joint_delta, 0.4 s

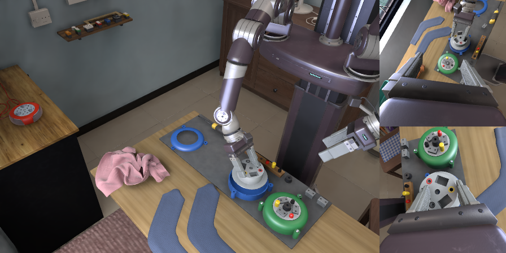R joints -16 64 34 60 77 38 37, 473 73 113, -1 62 -78, 100 0 -1, 64. L joints 38 30 12 118 70 46 2, 426 281 344, 43 -53 -73, -90 -31 -31, 94. Torso joints 871. Base. Camera 1125 474 976, -50 -55 -67, -74 67 0

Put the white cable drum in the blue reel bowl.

R499504500496503499498491 B500500500
